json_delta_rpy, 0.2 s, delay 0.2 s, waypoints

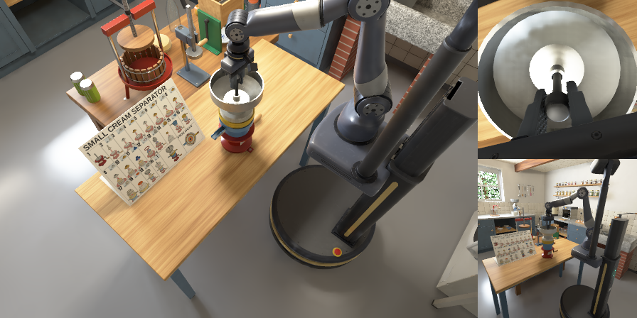R 443 240 347, 2 1 -100, 1 100 1, 25. Base. Camera -66 838 1155, 33 -39 -86, -76 -65 1

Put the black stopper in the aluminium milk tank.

{"arm": {"position": {"x": -1.5, "y": -1.3, "z": -16.0}, "rotation": {"roll": -0.5, "pitch": 0.5, "yaw": -0.1}, "grip": 0.11}, "base": {"forward": 0.2, "left": -0.8, "turn_left": 0.0}}
